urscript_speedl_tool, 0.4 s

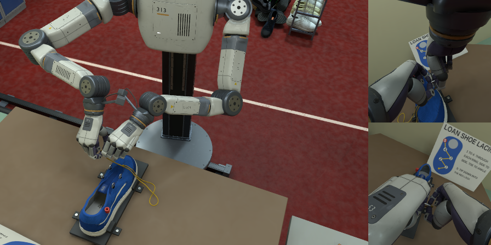R -223 952 674, 26 96 -11, -41 0 -91, 0, tips 17 34 106, 19 54 108, 6 43 74, -10 40 67, -21 39 60. L -207 947 664, -46 85 -26, 37 45 81, 0, tips 17 -38 106, 19 -52 108, 7 -44 66, -10 -42 59, -21 -41 53. Base. Camera 1945, 3 76 65, 100 -4 0

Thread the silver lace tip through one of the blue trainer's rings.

speedl(in_tool([0.000, 0.000, 0.000, 0.00, 0.00, 0.00]), a=5) # right
rq_move(255) # right
set_thumb([0.002, 0.005, -0.002]) # right
set_index([0.002, -0.004, -0.002]) # right
set_middle([0.000, 0.000, 0.000]) # right
set_ring([0.000, 0.000, -0.003]) # right
set_little([0.000, 0.000, 0.000]) # right
speedl(in_tool([0.000, 0.000, 0.000, 0.00, 0.00, 0.00]), a=5) # left
rq_move(255) # left
set_thumb([0.000, 0.000, 0.000]) # left
set_index([0.000, 0.000, 0.000]) # left
set_middle([0.000, 0.000, 0.000]) # left
set_ring([0.000, 0.000, 0.000]) # left
set_little([0.000, 0.000, 0.000]) # left
set_base([0.000, 0.000, 0.000])
